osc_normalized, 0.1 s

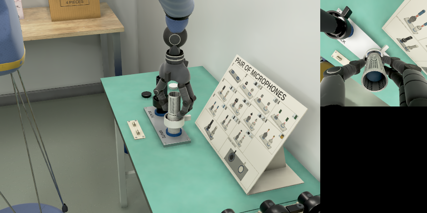R 623 -321 912, 0 0 -100, 56 -83 0, 44, tips 0 -34 176, 15 32 178, -15 32 178. Base. Camera 138 -1417 1576, 32 82 -48, 93 -37 0

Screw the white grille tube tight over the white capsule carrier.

[0.000, 0.001, -0.004, 0.000, 0.002, 0.007, 0.43, 0.000, 0.000, 0.000, 0.000, 0.000, 0.000, 0.000, 0.000, 0.000, 0.000, 0.000, 0.000]
